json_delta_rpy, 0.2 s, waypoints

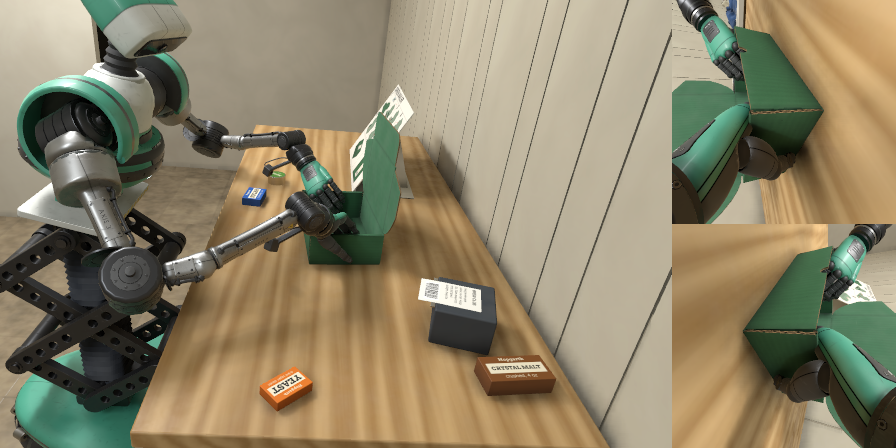R 588 -114 23, 64 6 -77, -10 99 0, 10, tips 14 39 124, 21 64 124, 4 64 125, -12 62 122, -27 63 109. L 558 133 21, 63 7 -77, -10 99 0, 7, tips 15 -36 124, 21 -58 124, 5 -58 125, -12 -58 122, -28 -60 109. Base. Camera 489 -1100 589, 6 90 -44, 100 -3 9

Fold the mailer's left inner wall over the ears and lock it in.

{"right": {"position": {"x": 0.6, "y": -0.8, "z": -3.2}, "rotation": {"roll": 0.2, "pitch": -1.0, "yaw": 0.5}, "grip": 0.42, "thumb": {"thumb_x": 1.0, "thumb_y": -22.0, "thumb_z": 1.0}, "index": {"index_x": 0.0, "index_y": 13.0, "index_z": 1.0}, "middle": {"middle_x": 0.0, "middle_y": 13.0, "middle_z": 1.0}, "ring": {"ring_x": 0.0, "ring_y": 10.3, "ring_z": 0.1}, "little": {"little_x": -0.8, "little_y": 11.9, "little_z": 0.0}}, "left": {"position": {"x": 2.3, "y": 0.4, "z": -4.2}, "rotation": {"roll": 0.2, "pitch": -1.0, "yaw": -0.5}, "grip": 0.10, "thumb": {"thumb_x": 0.3, "thumb_y": 0.8, "thumb_z": 0.0}, "index": {"index_x": 0.0, "index_y": -1.0, "index_z": 1.0}, "middle": {"middle_x": 0.0, "middle_y": -2.0, "middle_z": 0.0}, "ring": {"ring_x": 0.0, "ring_y": -2.0, "ring_z": 0.0}, "little": {"little_x": 0.0, "little_y": -2.0, "little_z": 0.0}}, "base": {"forward": 0.0, "left": -0.1, "turn_left": 0.0}}
